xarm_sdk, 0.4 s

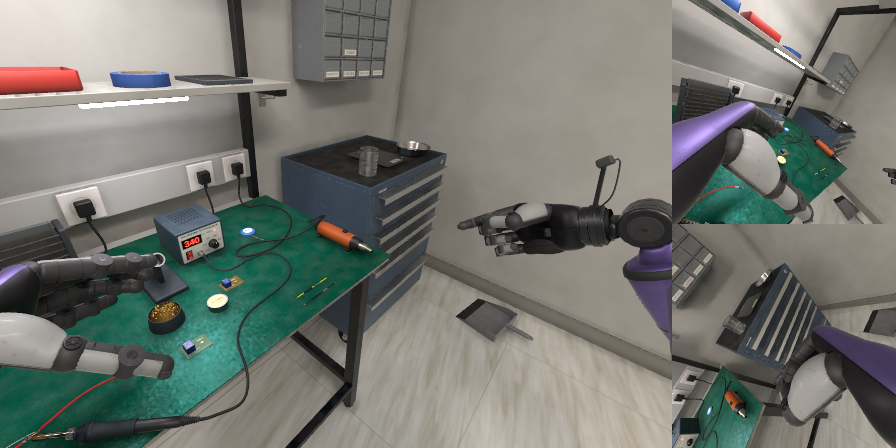R 550 -717 107, 79 53 -30, 41 -83 -39, 0, tips 42 82 143, 29 93 220, 11 76 139, -18 70 124, -40 67 113. L 779 -16 158, -21 -87 -44, -95 29 -13, 168, tips 26 18 216, 37 -182 218, 7 -183 219, -22 -184 213, -49 -181 180. Camera 356 58 502, 56 -67 -49, -75 -66 4
right.set_servo_cartesian([550.0, -717.4, 107.3, -127.4, -60.9, -22.3])
right.set_gripper_position(0)
right.move_thumb(41.6, 81.7, 143.3)
right.move_index(29.3, 92.8, 220.2)
right.move_middle(10.5, 76.2, 138.8)
right.move_ring(-17.6, 70.0, 123.7)
right.move_little(-40.3, 66.5, 113.0)
left.set_servo_cartesian([779.2, -16.4, 157.7, -163.0, -62.8, -122.5])
left.set_gripper_position(850)
left.move_thumb(26.2, 18.5, 216.2)
left.move_index(36.8, -182.3, 218.3)
left.move_middle(7.0, -182.9, 219.3)
left.move_ring(-21.9, -184.0, 212.7)
left.move_little(-49.1, -180.7, 180.0)

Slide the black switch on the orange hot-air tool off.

right.set_servo_cartesian([557.9, -714.7, 106.2, -131.9, -61.5, -18.0])
right.move_thumb(36.6, 77.7, 140.3)
right.move_index(29.3, 87.8, 219.2)
right.move_middle(10.7, 74.7, 133.3)
right.move_ring(-17.6, 69.9, 115.7)
right.move_little(-38.3, 67.5, 105.0)
left.set_servo_cartesian([778.8, -28.9, 159.4, -165.3, -61.3, -120.4])
left.set_gripper_position(769)
left.move_thumb(26.2, 5.1, 217.3)
left.move_index(36.8, -167.8, 219.5)
left.move_middle(6.9, -170.8, 219.2)
left.move_ring(-21.9, -171.8, 212.8)
left.move_little(-49.0, -172.2, 184.3)
